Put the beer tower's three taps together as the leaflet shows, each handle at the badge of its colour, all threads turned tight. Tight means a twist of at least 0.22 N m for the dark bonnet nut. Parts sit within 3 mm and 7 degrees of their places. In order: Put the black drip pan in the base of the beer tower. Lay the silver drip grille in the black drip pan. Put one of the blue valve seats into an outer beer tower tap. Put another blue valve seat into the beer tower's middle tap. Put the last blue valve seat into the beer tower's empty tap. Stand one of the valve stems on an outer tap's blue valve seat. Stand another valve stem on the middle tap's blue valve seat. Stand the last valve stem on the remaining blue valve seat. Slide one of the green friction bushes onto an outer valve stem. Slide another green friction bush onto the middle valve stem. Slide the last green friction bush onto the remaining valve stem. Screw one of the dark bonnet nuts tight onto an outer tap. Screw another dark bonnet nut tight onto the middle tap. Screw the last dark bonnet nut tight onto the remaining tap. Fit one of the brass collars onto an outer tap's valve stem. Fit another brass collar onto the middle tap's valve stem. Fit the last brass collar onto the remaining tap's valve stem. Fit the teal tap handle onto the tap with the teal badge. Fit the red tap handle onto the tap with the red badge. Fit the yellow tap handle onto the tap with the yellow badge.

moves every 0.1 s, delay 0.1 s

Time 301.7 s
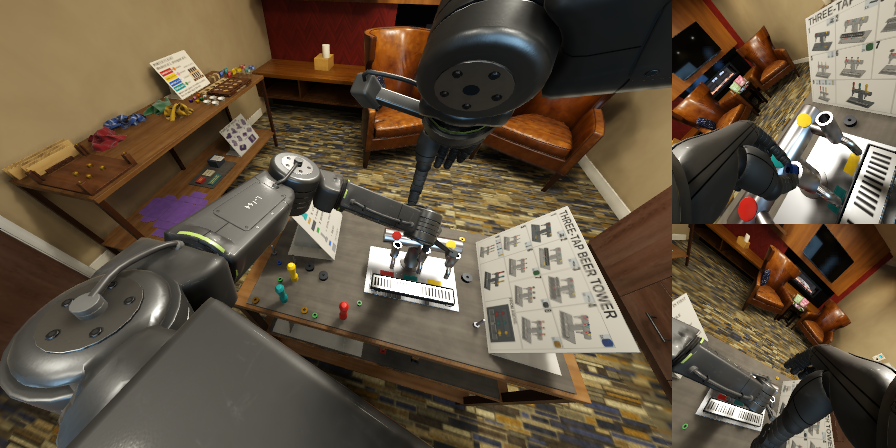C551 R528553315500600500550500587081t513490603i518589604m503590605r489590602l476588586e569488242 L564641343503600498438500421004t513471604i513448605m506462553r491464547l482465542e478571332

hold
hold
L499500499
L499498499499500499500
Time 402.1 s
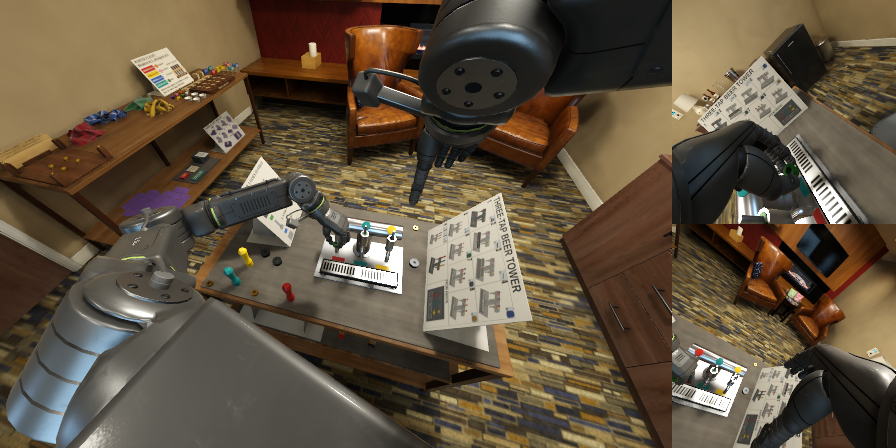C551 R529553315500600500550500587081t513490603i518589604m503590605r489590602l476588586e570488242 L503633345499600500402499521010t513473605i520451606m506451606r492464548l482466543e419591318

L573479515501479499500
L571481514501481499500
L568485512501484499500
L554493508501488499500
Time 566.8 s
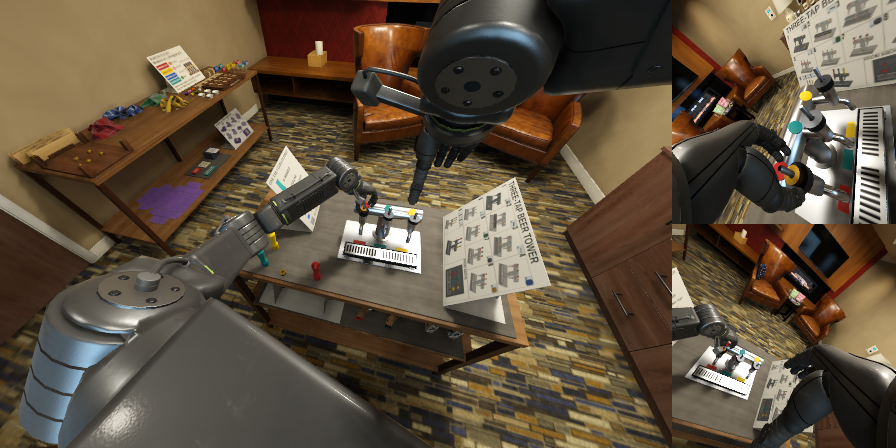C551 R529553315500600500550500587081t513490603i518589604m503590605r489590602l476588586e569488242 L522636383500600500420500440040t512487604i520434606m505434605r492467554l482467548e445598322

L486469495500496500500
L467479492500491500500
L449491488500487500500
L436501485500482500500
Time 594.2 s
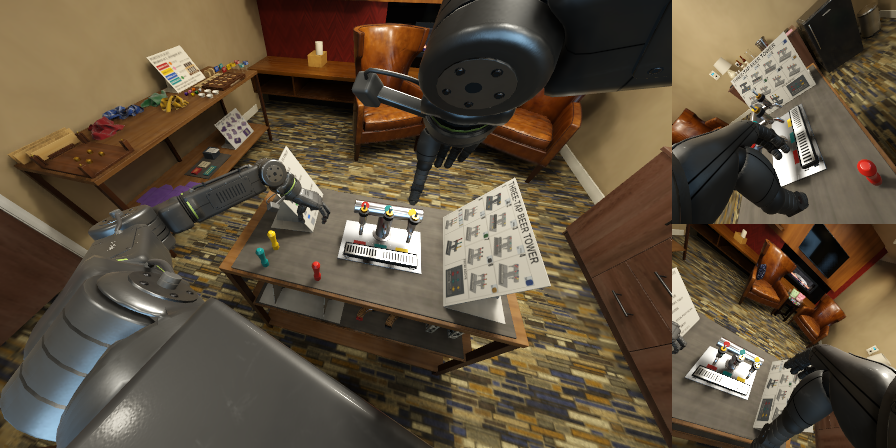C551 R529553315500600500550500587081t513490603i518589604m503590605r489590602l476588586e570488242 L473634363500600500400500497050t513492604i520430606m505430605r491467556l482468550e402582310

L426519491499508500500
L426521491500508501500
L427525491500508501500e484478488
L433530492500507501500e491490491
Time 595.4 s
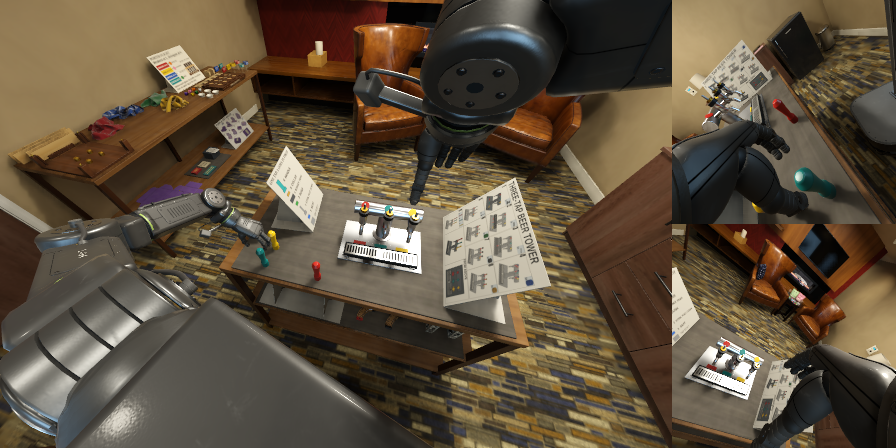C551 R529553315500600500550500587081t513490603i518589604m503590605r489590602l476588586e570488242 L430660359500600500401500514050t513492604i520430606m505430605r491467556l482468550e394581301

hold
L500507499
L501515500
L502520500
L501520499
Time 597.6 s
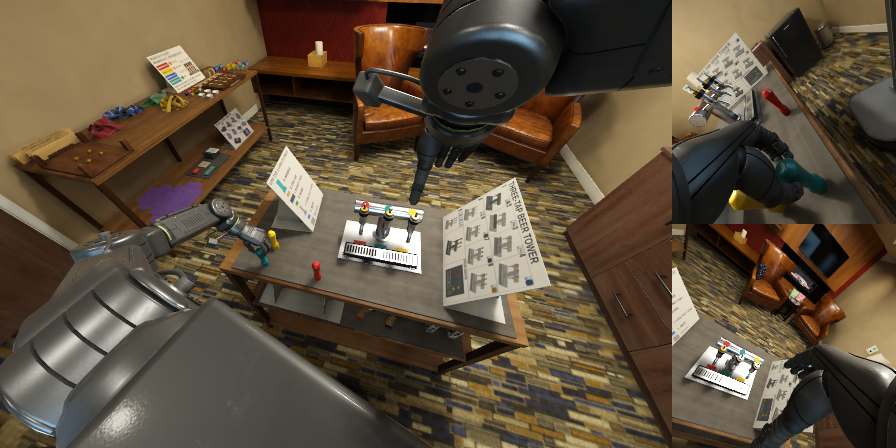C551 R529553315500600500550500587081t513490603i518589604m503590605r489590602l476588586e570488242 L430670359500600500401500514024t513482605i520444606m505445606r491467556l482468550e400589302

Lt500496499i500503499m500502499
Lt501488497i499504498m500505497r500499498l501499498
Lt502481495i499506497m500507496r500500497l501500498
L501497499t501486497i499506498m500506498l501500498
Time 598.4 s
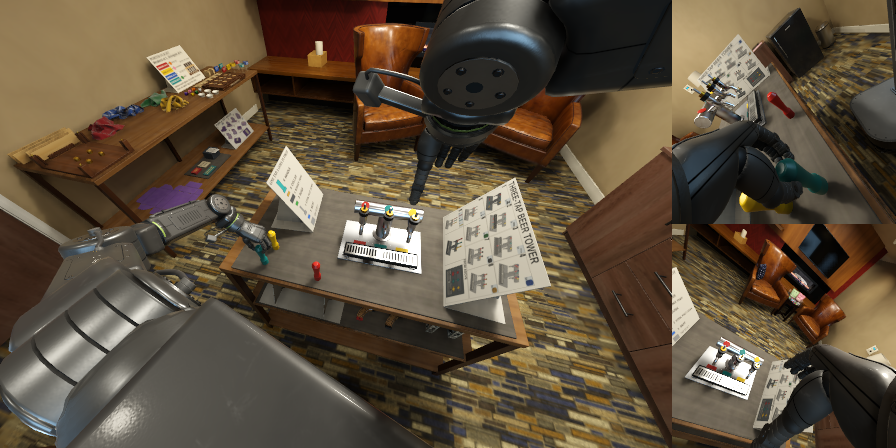C551 R529553315500600500550500587081t513490603i518589604m503590605r489590602l476588586e570488242 L432663360500600500401499512022t513480604i520446605m506446605r492467552l482467547e396584302

L547452506500494500500t502484496i498508498m499508497r500500498e494475508
L555453507500493499500t502482495i498509497m499509496r500500498l500499498
L560456508500492499500t502482495r500499498
L562458509500491499500r500499498
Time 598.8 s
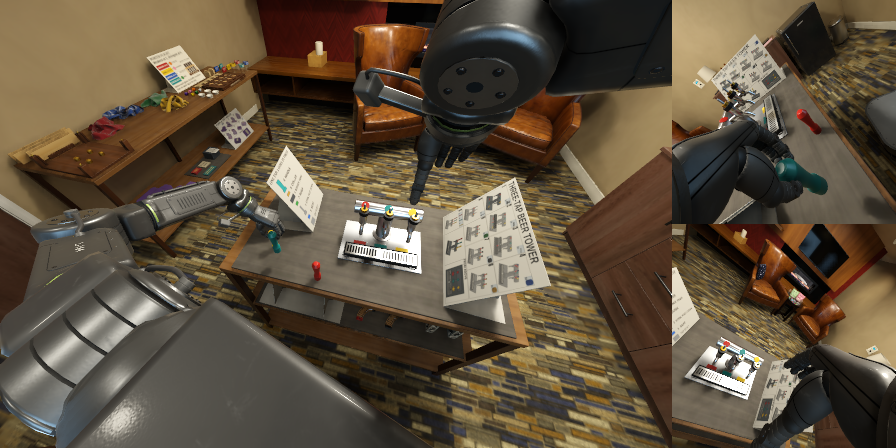C551 R529553315500600500550500587081t513490603i518589604m503590605r489590602l476588586e570488242 L450646363499600500400499504021t513480604i520446605m505446605r492466549l482466544e395577305

L564460510500491499500l500499499
L564462509500491499500
L564463510501490499500
L565464510501490499500t501482495m500508497r500499499l500499499
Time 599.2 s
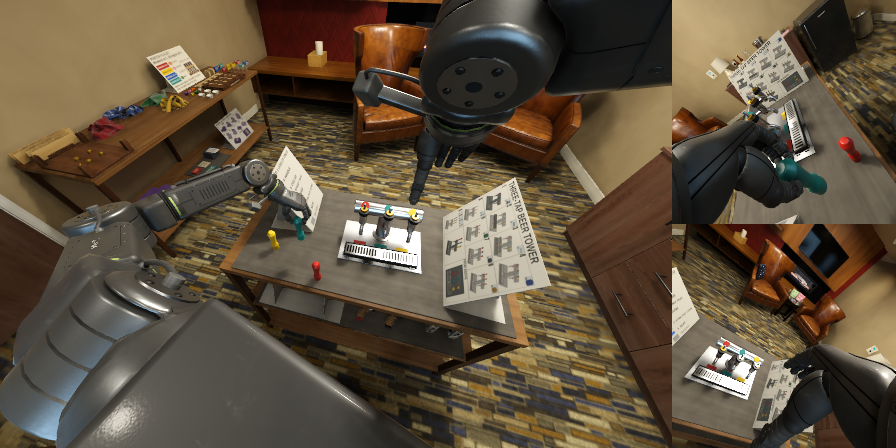C551 R529553315500600500550500587081t513490603i518589604m503590605r489590602l476588586e570488242 L473633367499600500400499493021t514480604i520446605m505446605r492466548l482465543e403581311

L566465509501490499500
L566466509500490499500
L566467509501490499500
L567468510501490499500
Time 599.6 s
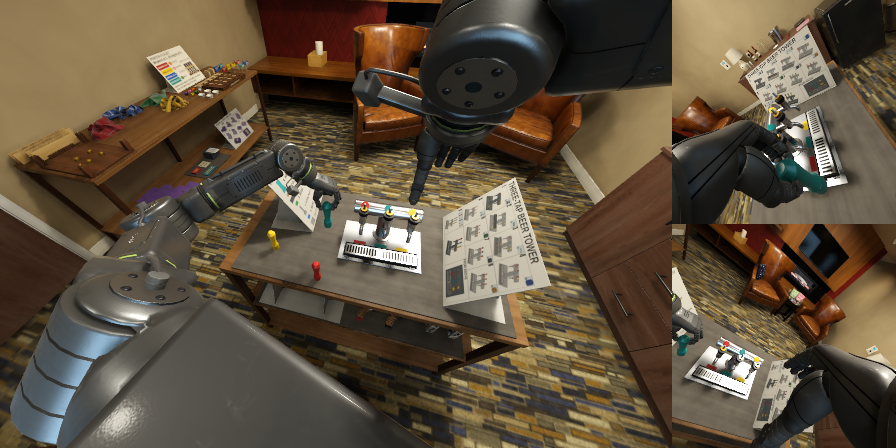C551 R529553315500600500550500587081t513490603i518589604m503590605r489590602l476588586e570488242 L497621370499600499402499480021t514480604i520446605m505446605r492465547l482464543e418586320

L567469510501491500500e554494528
L567470509501491500500e556487527
L568471509501492500500e556479525
L567474509501492499500e559480520
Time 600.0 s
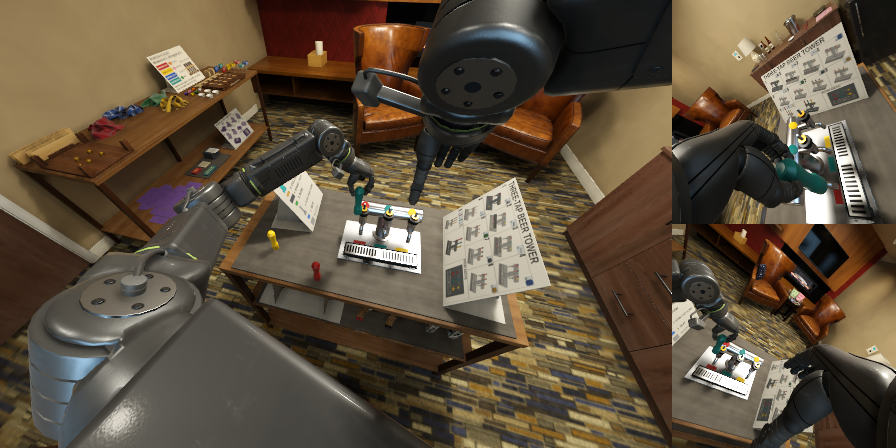C551 R529553315500600500550500587081t513490603i518589604m503590605r489590602l476588586e569488242 L521610374499600500405499469021t514480604i520446605m505446605r492465547l482464543e438583330

L562480509501493499500e558483514
L554488507501495499500
L536502504
L518513501
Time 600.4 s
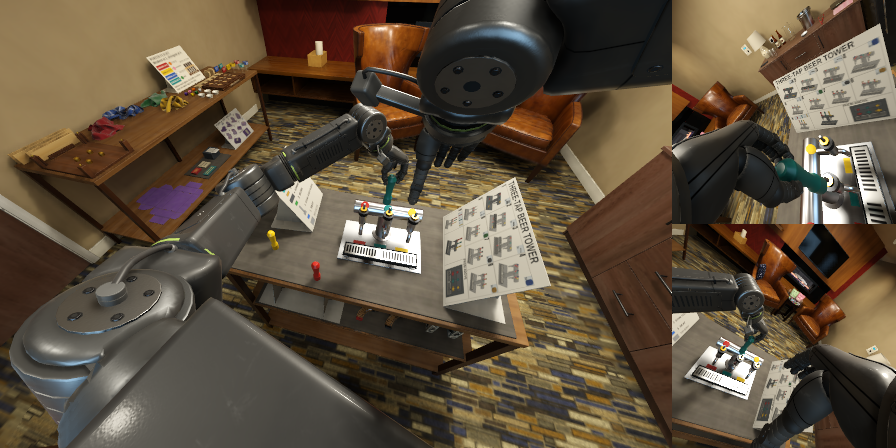C551 R528553315500600500550500587081t513490603i518589604m503590605r489590602l476588586e569488242 L540605378500600500407500463021t514480604i520446605m505446605r492465547l482464543e456578333

L504515499501499500500t500482495r500499500
hold
L499502499
hold
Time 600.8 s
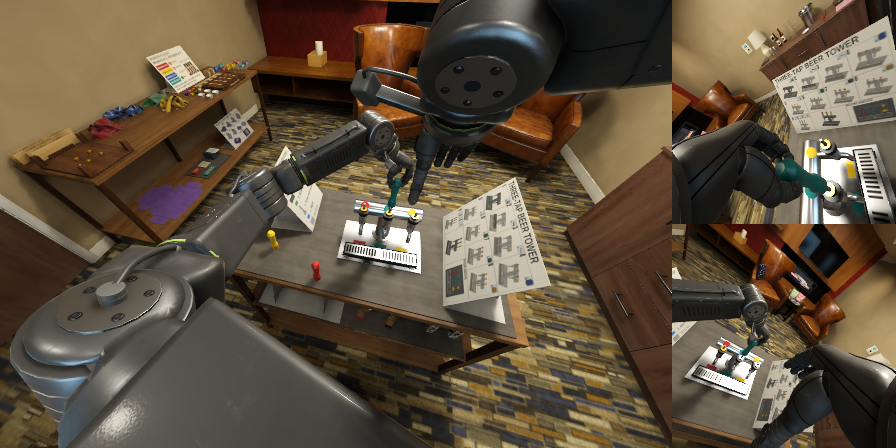C551 R528552315500600500550500587081t513490603i518589604m503590605r489590602l476588586e569488242 L542609378500600500407500462021t513480604i520446605m505446605r492464547l482464543e457579333

hold
hold
hold
L500499497
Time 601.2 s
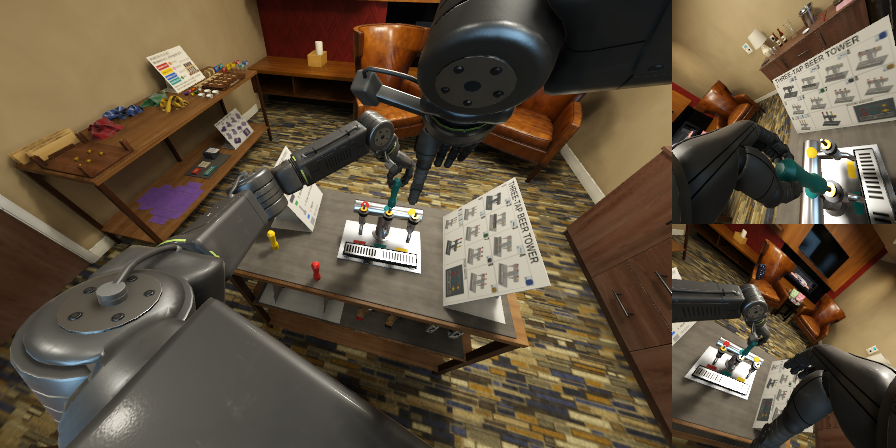C551 R528553315500600500550500587081t513490603i518589604m503590605r489590602l476588586e569488242 L542609378500600500407500462021t513480604i520446605m505446605r492464547l482464543e457579333

L500500496499500501500
L501502496
L501504497
L501504498500500501500
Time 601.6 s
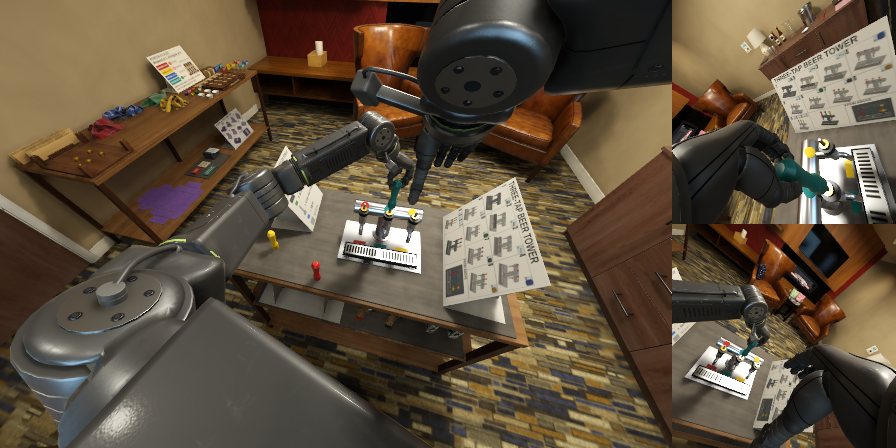C551 R528553315500600500550500587081t513490603i518589604m503590605r489590602l476588586e569488242 L542610377499600499407499462021t513480604i520446605m505446605r492464547l482464543e458580333

L500504498
L500503498
L500503498
L500503498
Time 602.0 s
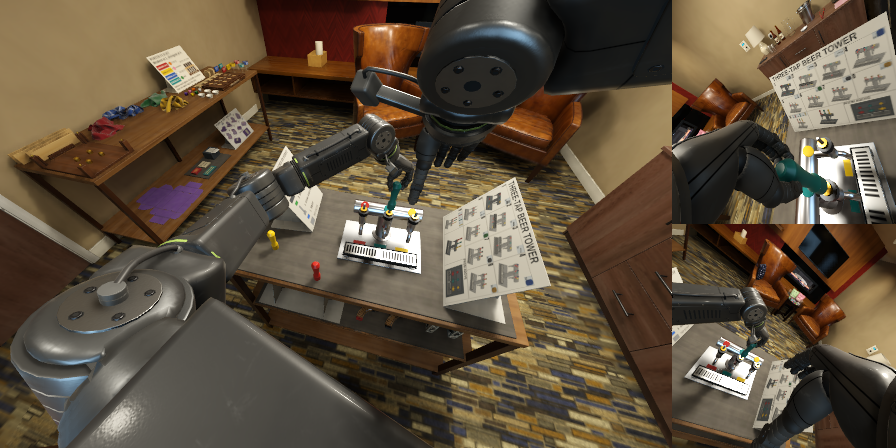C551 R528553315500600500550500587081t513490603i518589604m503590605r489590602l476588586e569488242 L542612377498600499407498462021t513480604i520446605m505446605r492464547l482464543e458580333

L500504498
L500505498
L500506499
L500506499
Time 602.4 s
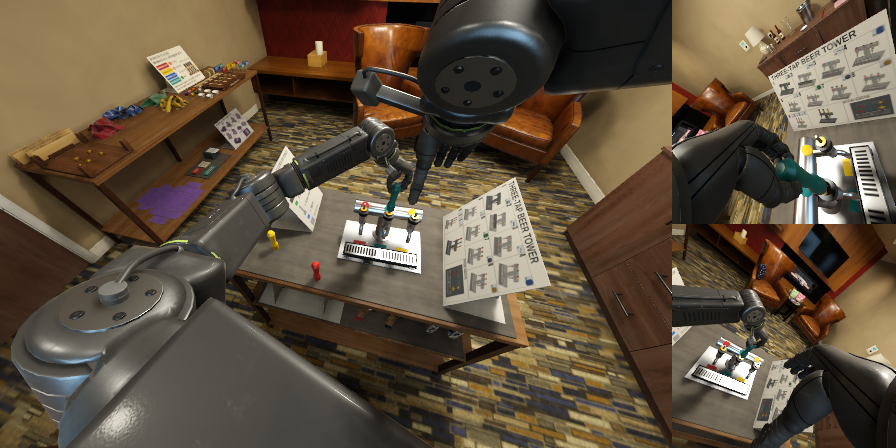C551 R528553315500600500550500587081t513490603i518589604m503590605r489590602l476588586e569488242 L542614377498600499407498462021t513480604i520446605m505446605r492464547l482464543e458581332

L500506498
L500506498
L500506498
L500504498
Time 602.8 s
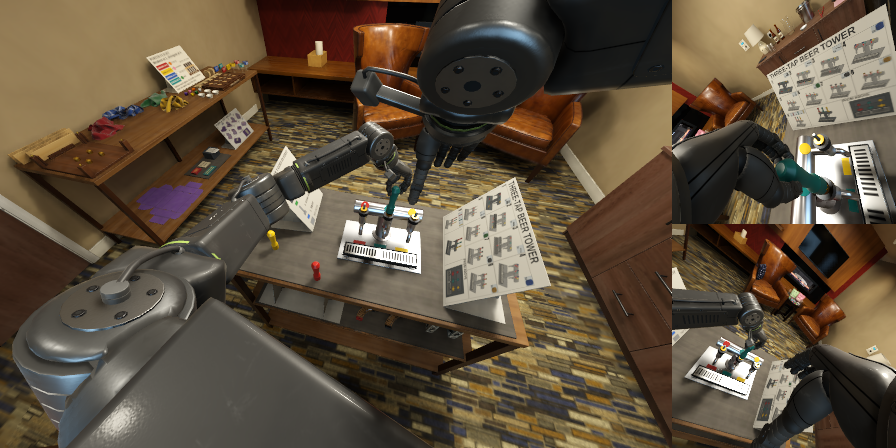C551 R528553315500600500550500587081t513490603i518589604m503590605r489590602l476588586e569488242 L542616377498600499407498462021t513480604i520446605m505446605r492464547l482464543e458582332

L500502498
hold
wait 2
Lt500490498i499504499m500504499
Lt500501500i500501500m500501500
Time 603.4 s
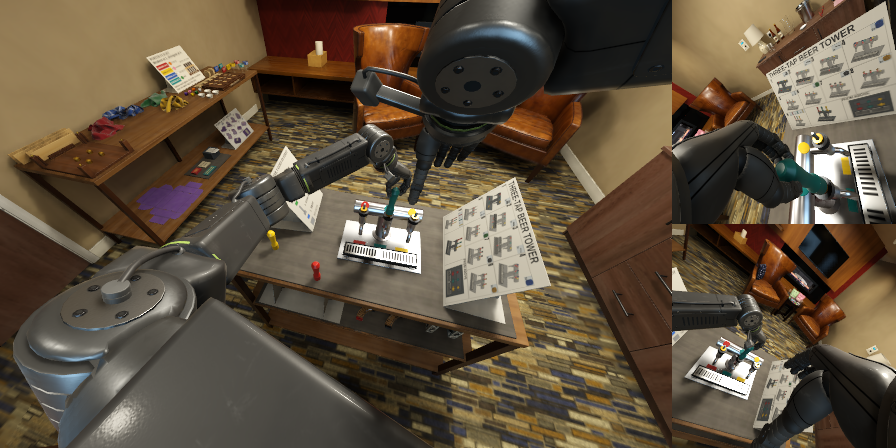C551 R528553315500600500550500587081t513490603i518589604m503590605r489590602l476588586e569488242 L542617377498600499407498462022t513480604i520446605m505446605r492464547l482464543e458583332

Li500499500m500499500
Lt500501500i500498500m500498500
Lt500501500i500498500m500498500
Lt500502500i500497500m500497500
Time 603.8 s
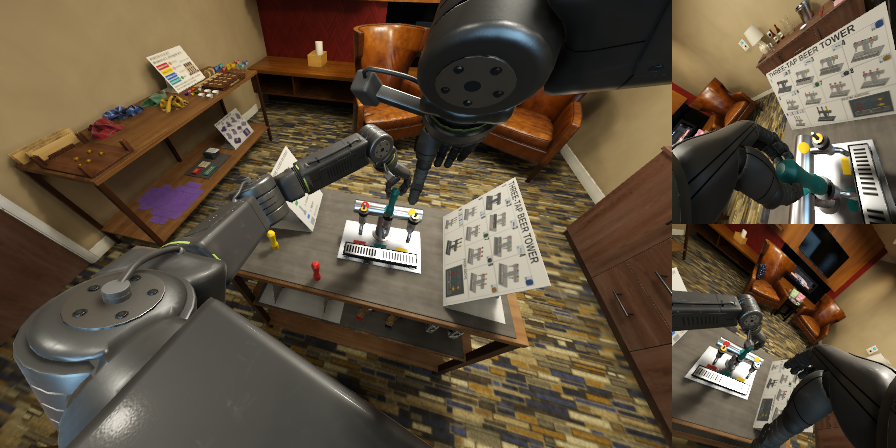C551 R528553315500600500550500587081t513490603i518589604m503590605r489590602l476588586e569488242 L542617377498600499407498462026t513483605i520444605m505444606r492464547l482464543e458583332

Lt500507500i500491500m500490500r500500501l500502502
Lt500511500i500487500m500486500r500502505l500501502
Lt500507500i500489500r500501504l500501503
hold
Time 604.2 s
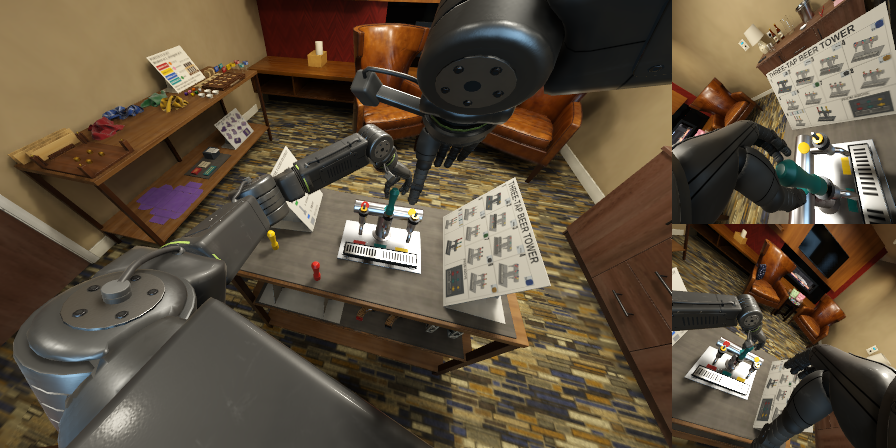C551 R528553315500600500550500587081t513490603i518589604m503590605r489590602l476588586e569488242 L542617377498600499407498462048t512491605i520432606m505431606r492466551l481466545e458583332

Lr500500502l501502503
Ll501502503
L500492498l501501503
L500479498r500500502
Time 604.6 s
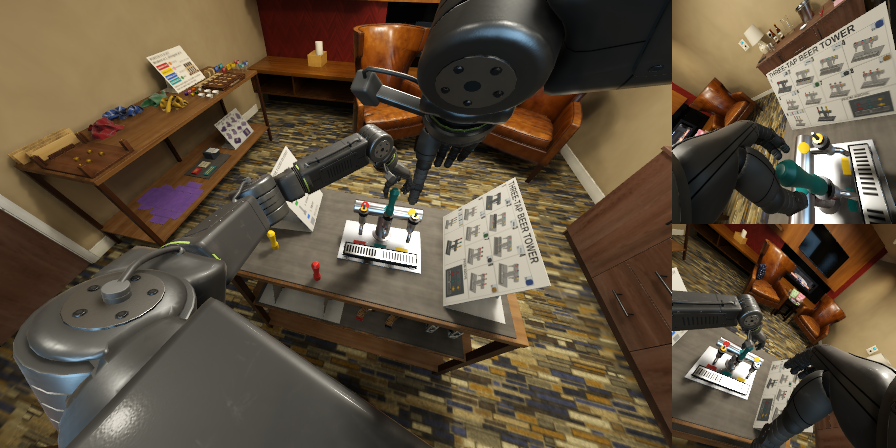C551 R528553315500600500550500587081t513490603i518589604m503590605r489590602l476588586e569488242 L542616377498600499407498462050t512492605i520430605m505429606r492466553l482468548e458582332

L497467497500501500500
L491459494500504500500l500500501e491482506
L478464487500507500500r500500501e474481506
L461474478501510500500r500501501e453481504
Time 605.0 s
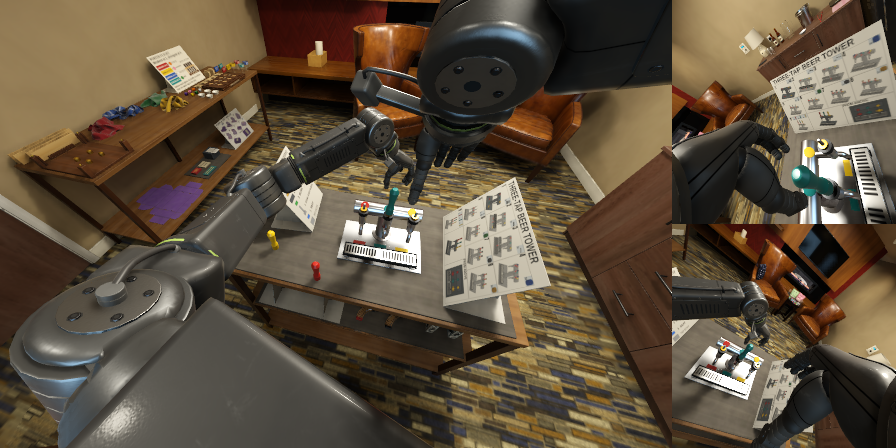C551 R528553315500600500550500587081t513490603i518589604m503590605r489590602l476588586e569488242 L539604376498600500406498466050t512492605i520429605m505429606r492466555l482468550e454577334

L447491471500513500500e438486498
L438505467499515500500m501500500
L436518466498517500500
L437526466499519500500
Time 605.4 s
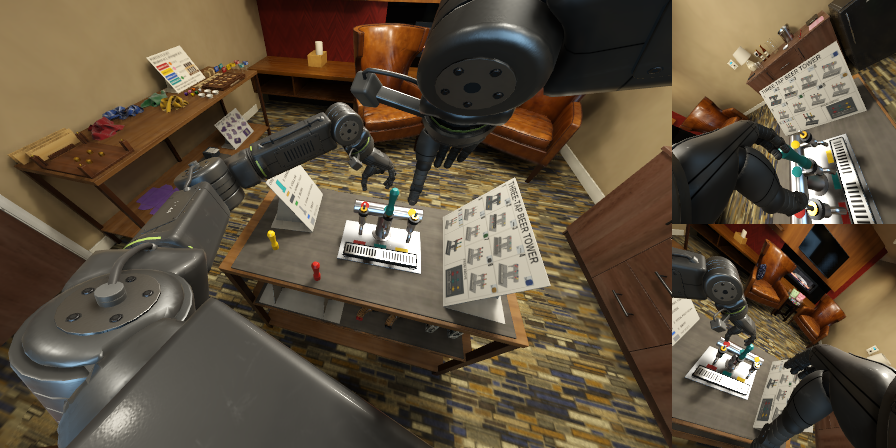C551 R528553315500600500550500587081t513490603i518589604m503590605r489590602l476588586e569488242 L519604365499600501402499482050t512492605i520429605m505429606r492466555l482468550e431574331

L440534467499520500500
L444540468499520500500
L447545470498520500500
L451551472498520500500
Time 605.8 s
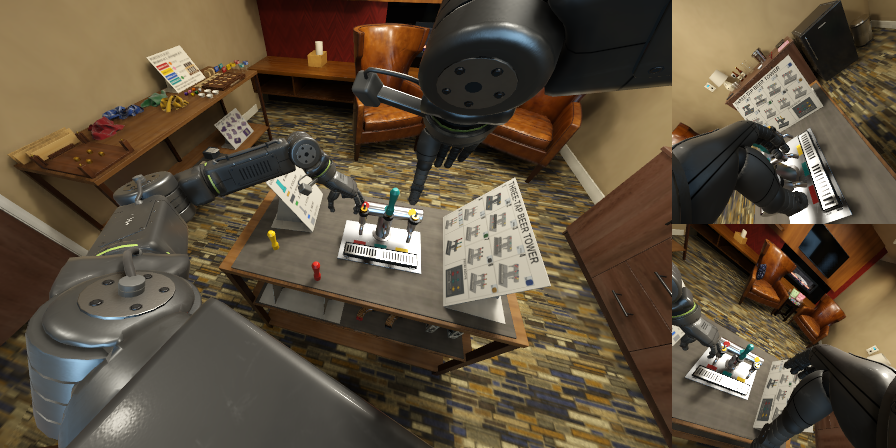C551 R529553315500600500550500587081t513490603i518589604m503590605r489590602l476588586e570488242 L498618355500600501400500507050t512492605i520429605m506429606r492466555l482468550e411575321

L455557476499519500500
L462562479499518500500
L470565483500516500500
L479567488500514500500
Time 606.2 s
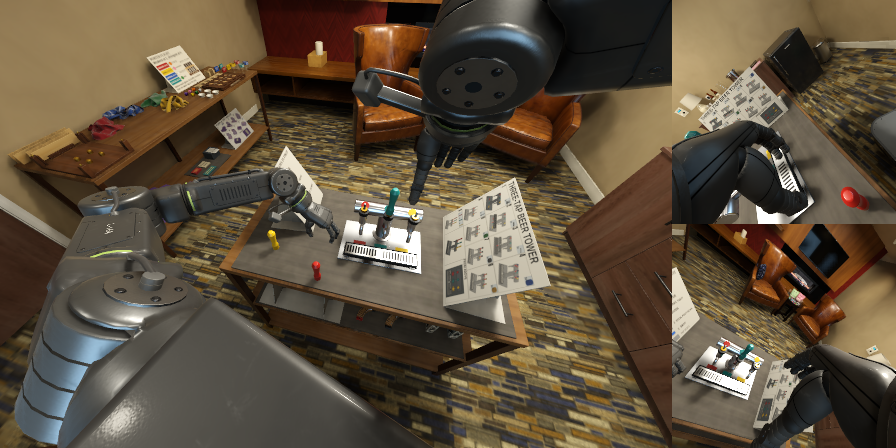C551 R529553315500600500550500587081t513490603i518589604m503590605r489590602l476588586e570488242 L484640347501600500404500529050t512492605i520429605m506429606r492466555l482468550e404577315

L487561492500511501500
L494550495
L498533497500503501500
L500517497
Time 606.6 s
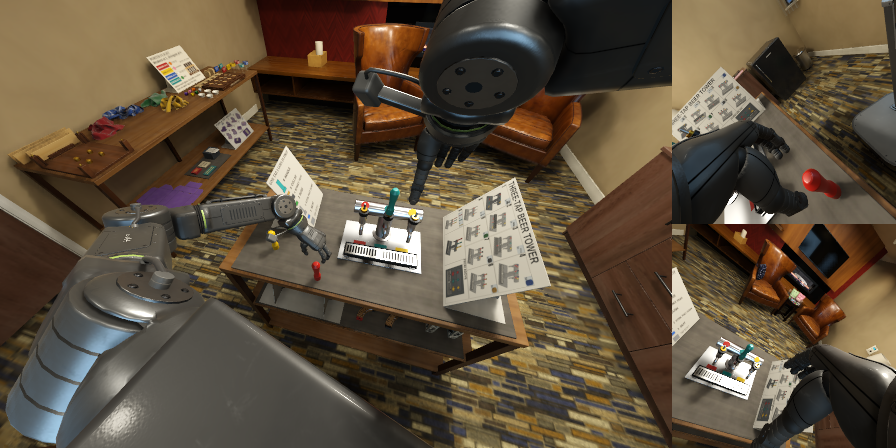C551 R529553315500600500550500587081t513490603i518589604m503590605r489590602l476588586e570488242 L480659345500600500408500539050t512492605i520429605m506429606r492466555l482468550e408586314

hold
L500500498501500500500
hold
hold
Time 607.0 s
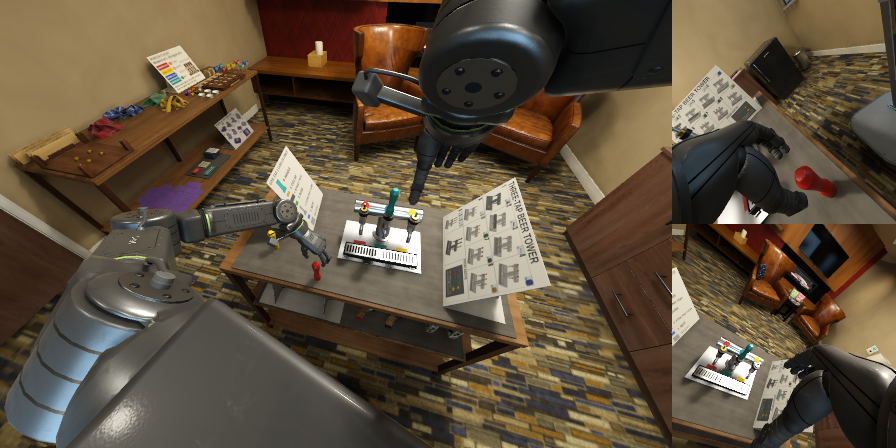C551 R529553315500600500550500587081t513490603i518589604m503590605r489590602l476588586e570488242 L480661345500600500408500539050t512492605i520429605m506429606r492466555l482468550e408586314

L500506499
L500514498
L501519497
L501518498
